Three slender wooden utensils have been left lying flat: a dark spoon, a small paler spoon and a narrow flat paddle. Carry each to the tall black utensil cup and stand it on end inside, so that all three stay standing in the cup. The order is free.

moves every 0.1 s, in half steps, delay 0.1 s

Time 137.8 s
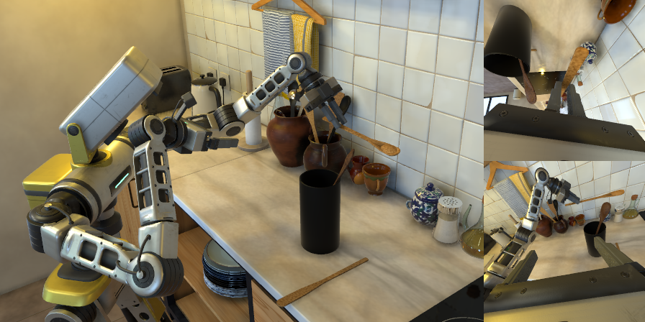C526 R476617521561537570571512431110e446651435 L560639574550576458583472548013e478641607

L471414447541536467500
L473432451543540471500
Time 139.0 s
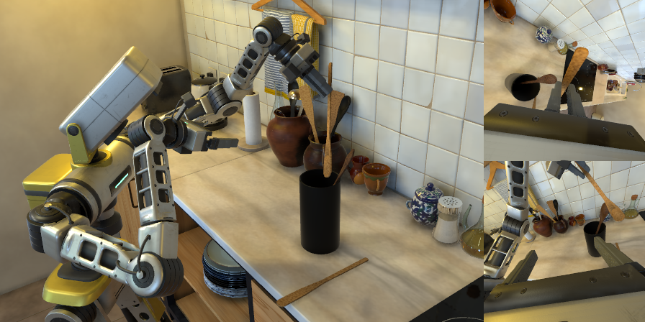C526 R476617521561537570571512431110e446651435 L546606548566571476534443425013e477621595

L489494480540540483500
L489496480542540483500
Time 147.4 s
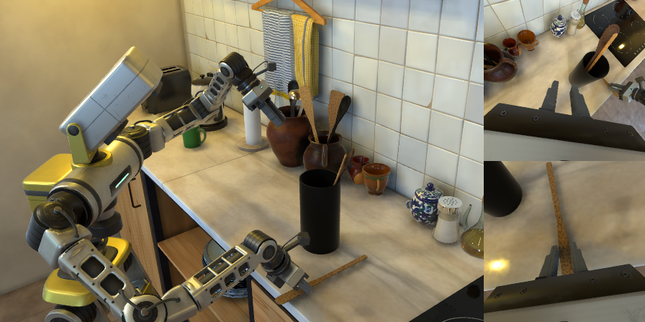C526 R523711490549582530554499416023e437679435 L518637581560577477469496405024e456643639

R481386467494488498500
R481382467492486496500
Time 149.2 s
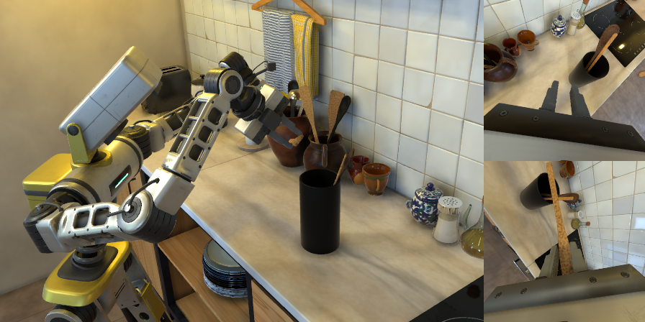C526 R520610493564570531560429537023e446622442 L518637581560577477469496405024e456643639

R516476560463460471500
R516480564463460471500
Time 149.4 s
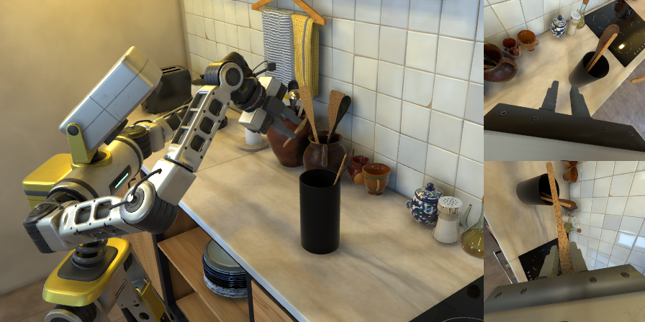C526 R522607500566568532544430556023e447619447 L518637581560577477469496405024e456643639

R518486567461462471500
R518490567461464469500
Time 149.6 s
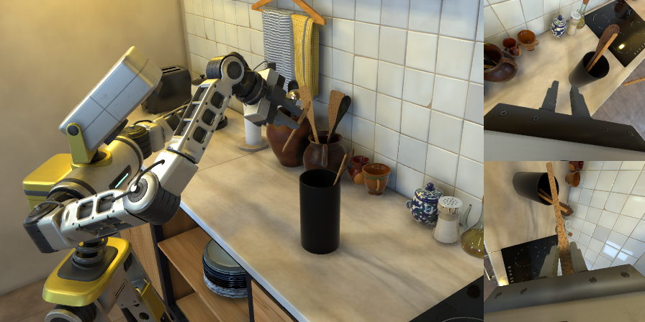C526 R523605505568566532532434568023e448617451 L518637581560577477469496405024e456643639

R518494569461464469500
R518496569461466471500
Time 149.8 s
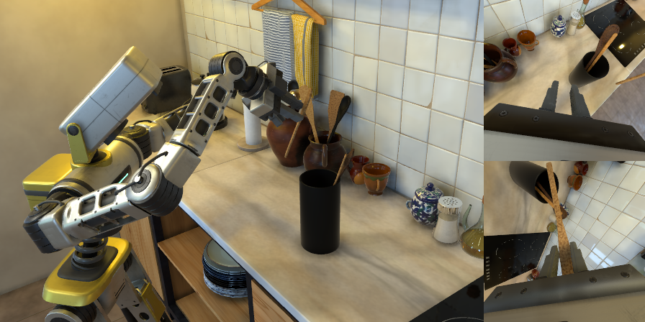C526 R526603514572562532509446583023e449616456 L518637581560577477469496405024e456643639

R518500571461468471500
R518502571461468471500
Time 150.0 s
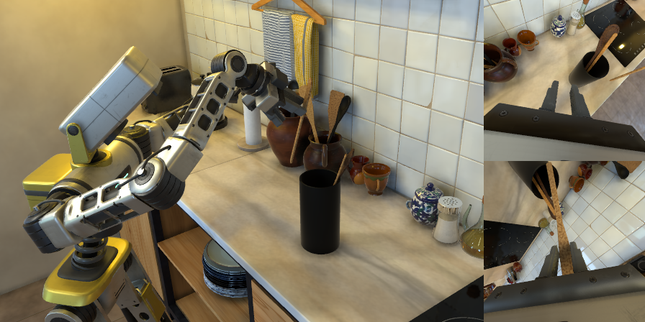C526 R528603522574559533492459591023e449615461 L518637581560577477469496405024e456643639

R516504568463470473500e507502550
R514504560467474475500
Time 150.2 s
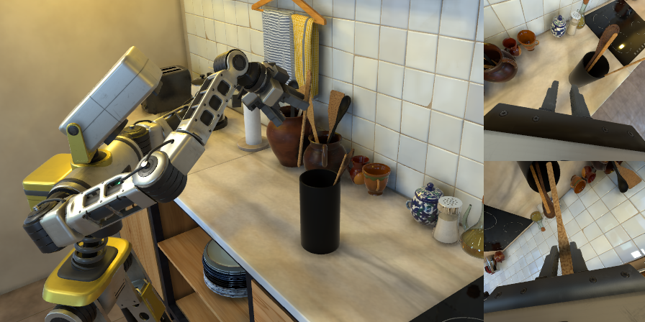C526 R529603528576556533481471594023e450614466 L518637581560577477469496405024e456643639

R513504546475482481500
R507502530482488488500
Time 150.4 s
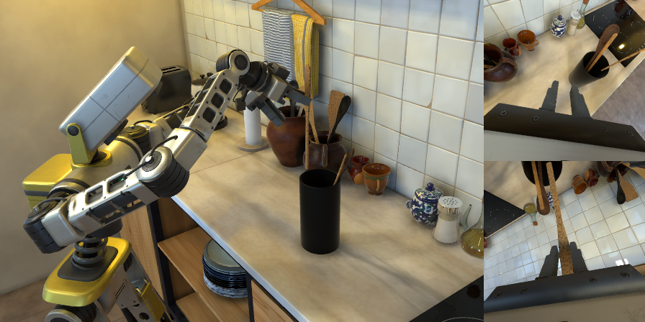C526 R531604537578553534466490593023e450615471 L518637581560577477469496405024e456643639

R504502516
R502500504498498498500
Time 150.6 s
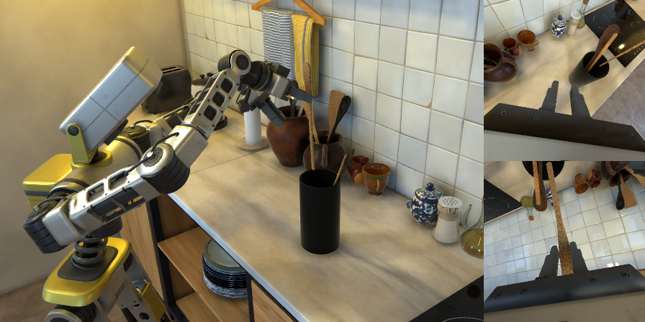C526 R532604540579551534461499592023e450614474 L518637581560577477469496405024e456643639

hold
hold
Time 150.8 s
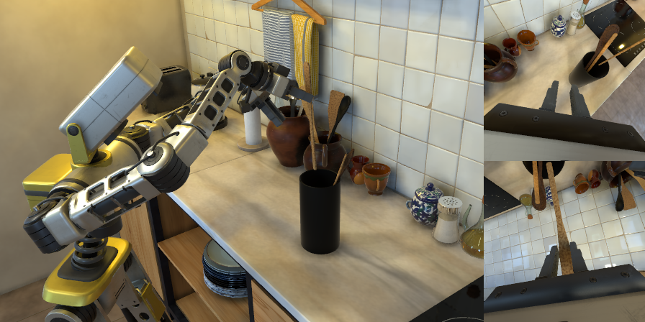C526 R533604541579551534460500592023e450614475 L518637581560577477469496405024e456643639

R502524502500500504500
R506550504498500506500
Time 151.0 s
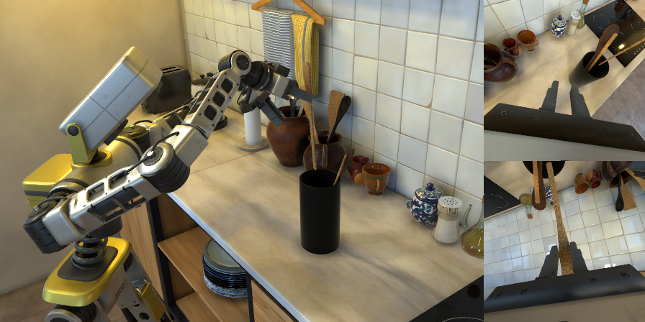C526 R533604541579551534460500592023e450614475 L518637581560577477469496405024e456643639

R510574508498500506500
R510588510498500508500
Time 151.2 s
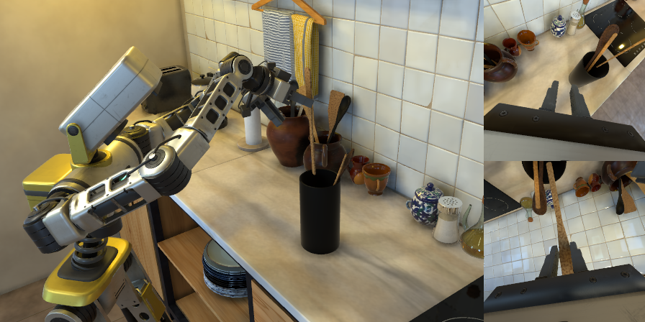C526 R533610542578553534460500592023e451617474 L518637581560577477469496405024e456643639

R512598508496500512500
R516602508496502514500
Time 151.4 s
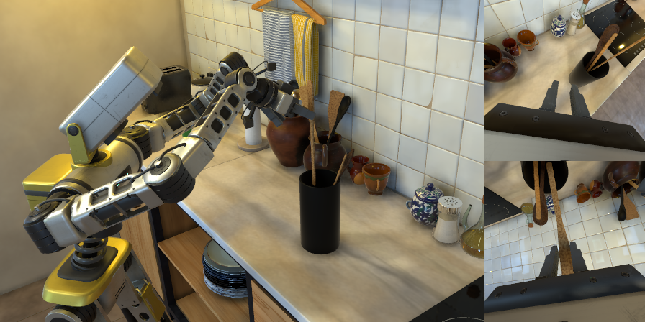C526 R534619543576555533460500592023e453621473 L518637581560577477469496405024e456643639

R518602506496502514500
R520600505498502514500
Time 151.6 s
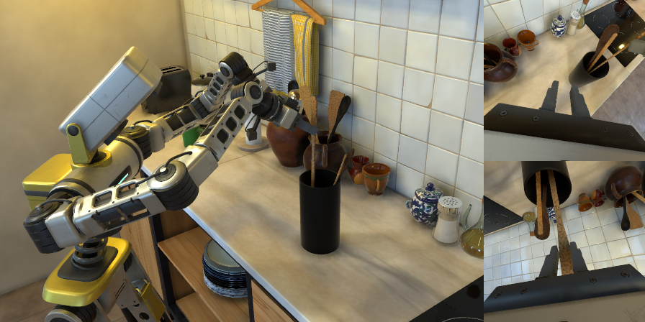C526 R536631544573560532461499592023e454625474 L518637581560577477469496405024e456643639

R520592503498504516500
R518584502498504514500
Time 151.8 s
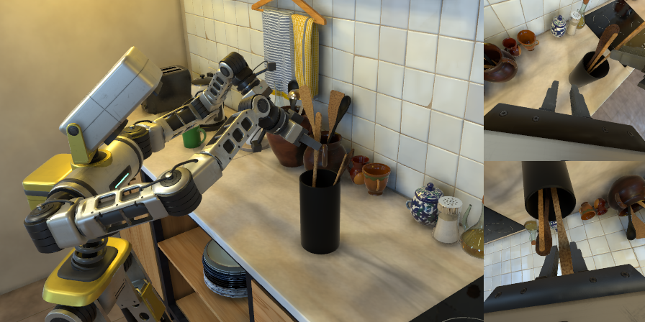C526 R538642544570564531461498592023e456630475 L518637581560577477469496405024e456643639

R514572502498502512500
R512560500498502508500e504532518
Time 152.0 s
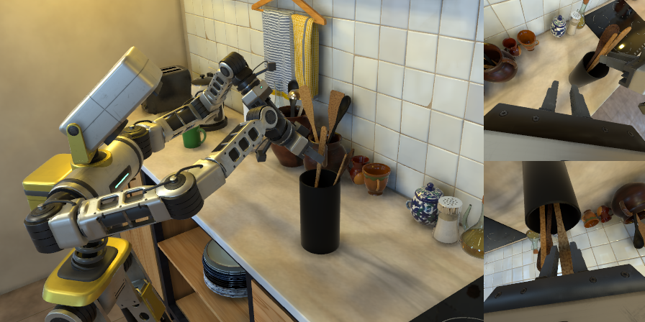C526 R540651544567568529463497593023e456634478 L518637581560577477469496405024e456643639

R506544500500500504500
R502530500500500502500
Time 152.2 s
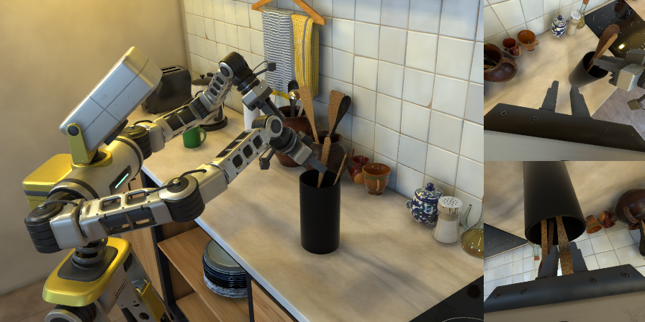C526 R542658544565571528464496593023e457637480 L518637581560577477469496405024e456643639

R500516498
R500504500
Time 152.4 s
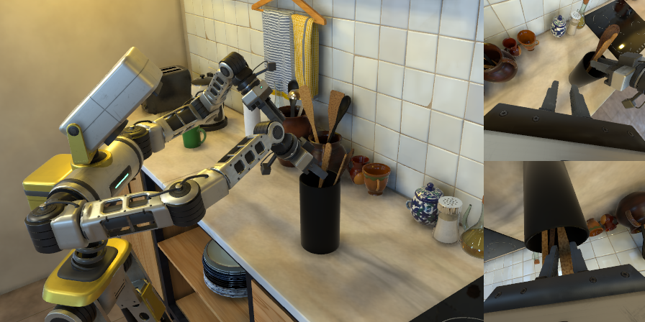C526 R542662544564571528464496593023e457639479 L518637581560577477469496405024e456643639

hold
hold
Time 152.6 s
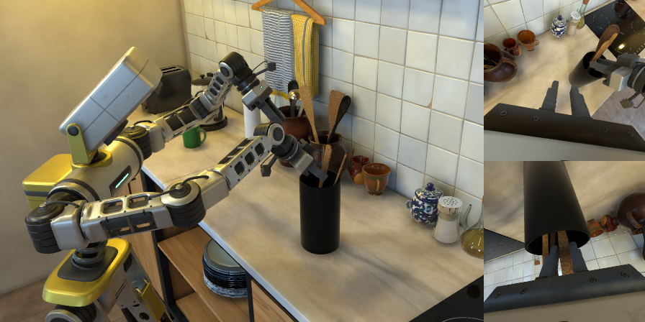C526 R542663544564571528464496593023e457639479 L518637581560577477469496405024e456643639

R500500500500500500511
hold
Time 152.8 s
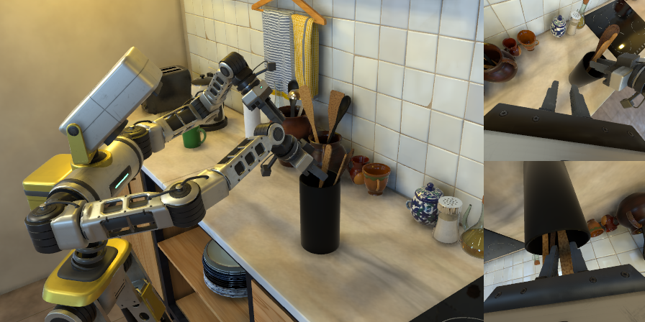C526 R542662544564571528464496593028e457639479 L518637581560577477469496405024e456643639

R498498500
R486484494
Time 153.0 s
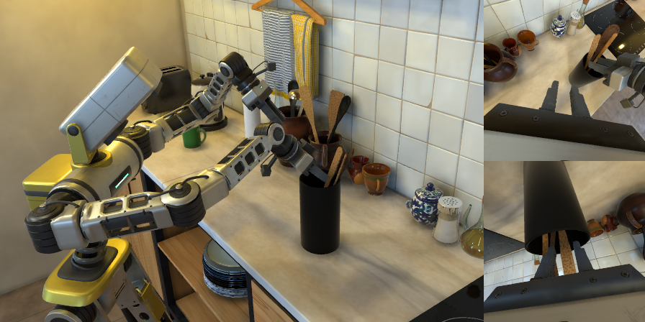C526 R542662544564571528464496593034e457639479 L518637581560577477469496405024e456643639

R472468487
R459454481
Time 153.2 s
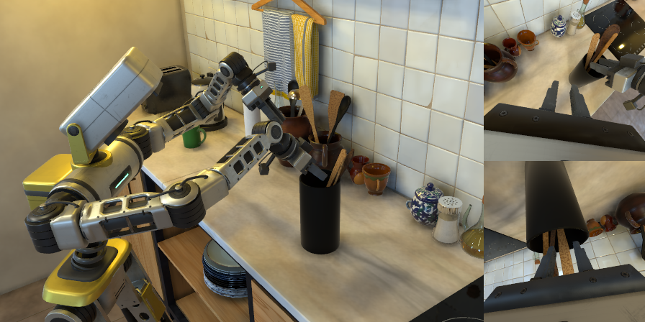C526 R540660544564571528464496593034e457639478 L518637581560577477469496405024e456643639

R451446479
R445440476
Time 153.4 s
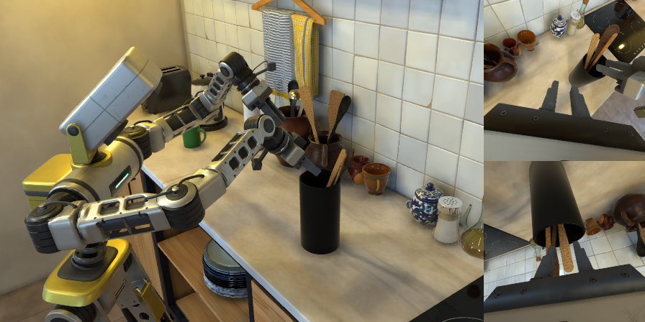C526 R536656542564571528464496593034e457637473 L518637581560577477469496405024e456643639

R443438476
R449442479
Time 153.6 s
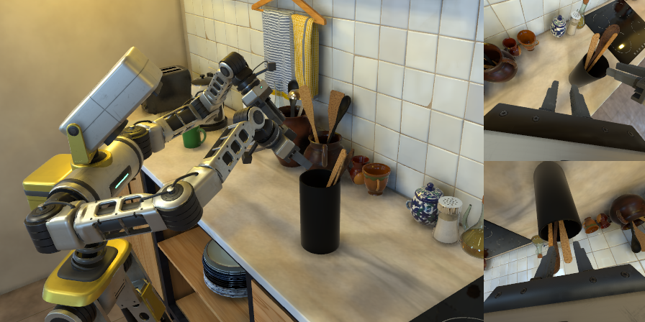C526 R529648539564571528464496593034e456634468 L518637581560577477469495405024e456643639

R459452481
R468466487
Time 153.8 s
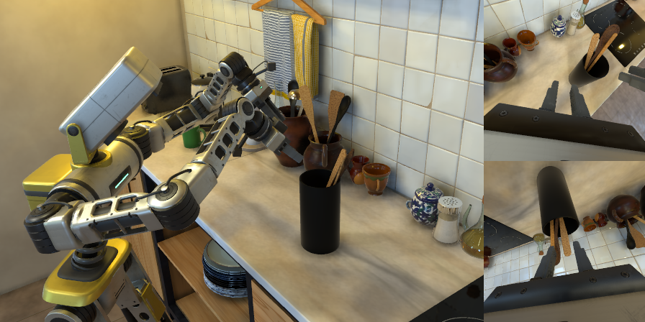C526 R523642536564571528464496593034e455630464 L518637581560577477469496405024e456643639

R478478491
R490488496
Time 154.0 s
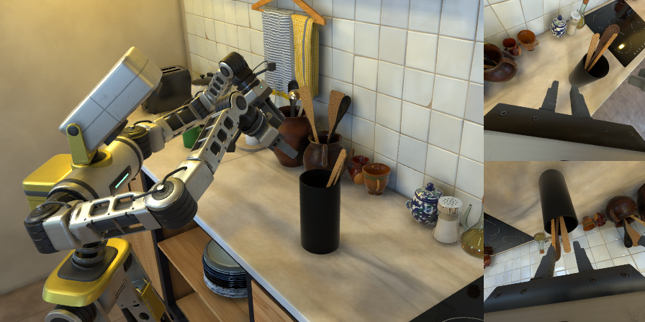C526 R520638535564571528464496593034e454628461 L518637581560577477469496405024e456643639

hold
hold
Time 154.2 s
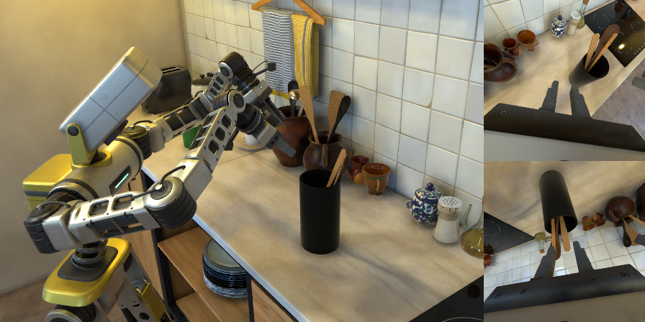C526 R519637535564571528464496593034e454627461 L518637581560577477469496405024e456643639

hold
hold
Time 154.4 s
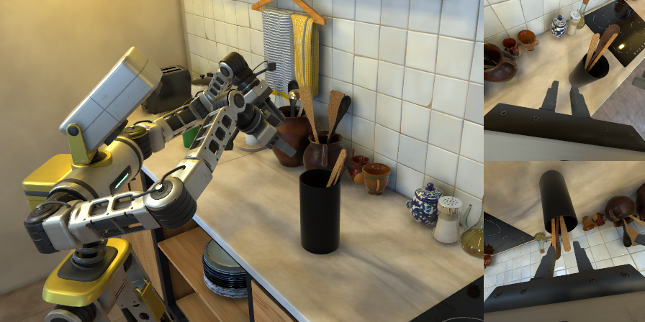C526 R519637535564571528464496593034e454627461 L518637581560577477469496405024e456643639

hold
hold
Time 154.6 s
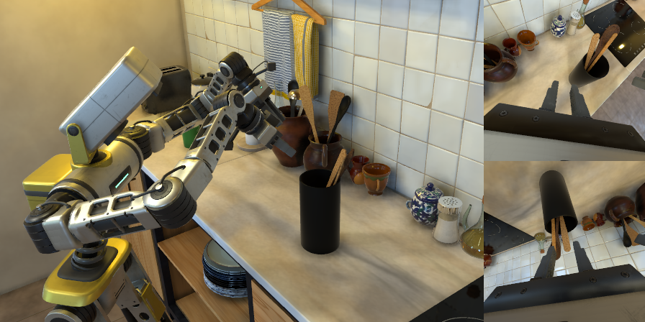C526 R519637535564571528464496593034e454627461 L518637581560577477469496405024e456643639

hold
hold
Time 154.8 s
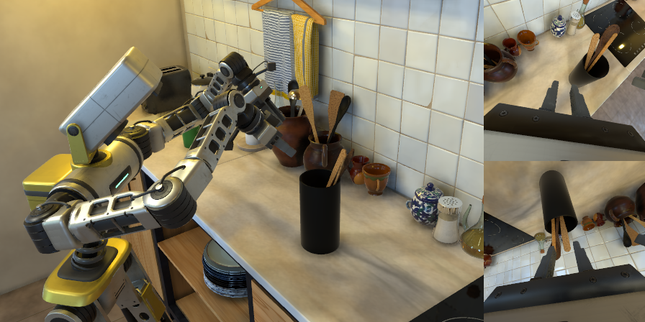C526 R519637535564571528464496593034e454627461 L518637581560577477469496405024e456643639

done
